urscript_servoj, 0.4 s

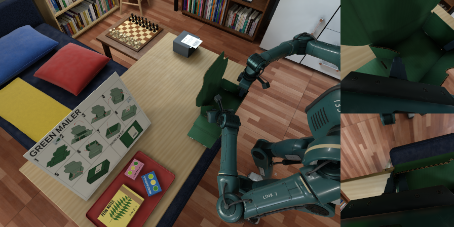R joints 59 37 -72 111 -113 97 -112, 402 -131 851, 0 0 -100, 0 100 0, 9. L joints 40 40 -62 115 -139 55 18, 463 49 853, 47 -52 -72, -75 -66 0, 0. Torso joints 383. Base. Camera 322 618 1704, 30 -44 -85, -82 -57 0
servoj([1.0367, 0.6534, -1.2581, 1.9375, -1.9695, 1.6880, -1.9512]) # right
rq_move(235) # right
servoj([0.7022, 0.7040, -1.0784, 2.0143, -2.4205, 0.9623, 0.3131]) # left
rq_move(255) # left
set_torso([0.383])
set_base([0.000, 0.000, 0.0000])

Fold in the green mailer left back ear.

servoj([1.0339, 0.6538, -1.2603, 1.9368, -1.9731, 1.6851, -1.9526]) # right
rq_move(255) # right
servoj([0.6954, 0.6272, -1.0519, 2.0293, -2.5564, 1.0832, 0.4767]) # left
set_base([0.000, 0.000, 0.0001])
